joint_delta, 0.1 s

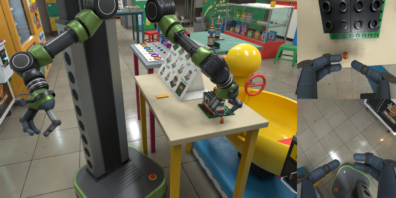R joints 94 -34 102 48 -81 33, 189 -381 120, 24 -34 -91, -86 -51 -4, 30, tips 0 -24 130, 12 23 131, -12 23 131. L joints -2 4 60 -45 -48 -98, 476 262 38, 0 0 -100, 61 79 0, 19, tips 0 19 129, 12 -18 131, -12 -17 130. Torso joints 815. Base. Camera 861 -494 542, -67 58 -46, 67 74 -3

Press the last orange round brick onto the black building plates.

R502500500500499499501t500500500i500500500m500500500 L500499501500500500501t500500500i500501500m500500500 B500500500
